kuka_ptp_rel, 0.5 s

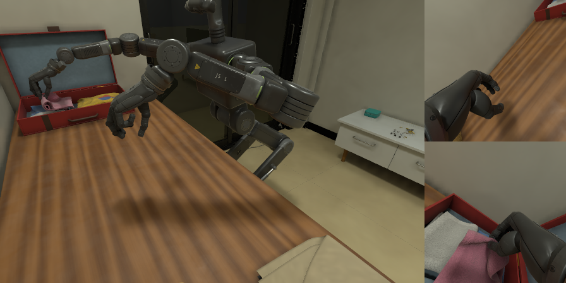R joints 111 41 -114 45 106 -34 1, 766 -426 107, 23 0 -97, 97 1 23, 3, tips 16 32 125, 21 50 126, 3 50 125, -12 47 122, -28 49 109. L joints 98 72 -65 106 85 -70 15, 535 325 193, 10 -4 -99, -93 35 -10, 30, tips 15 -24 125, 24 -69 125, 6 -69 125, -10 -40 66, -21 -39 59. Torso joints 171. Base. Camera 637 880 471, -46 -73 -51, -85 53 0

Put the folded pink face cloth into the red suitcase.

R: PTP_REL {A1 -6.72, A2 -6.75, A3 7.77, A4 -14.58, A5 5.43, A6 1.23, A7 -11.61}
R: GRIP(0.0)
L: PTP_REL {A1 0.01, A2 0.04, A3 0.01, A4 0.06, A5 0.01, A6 0.00, A7 0.02}
L: GRIP(30.2)
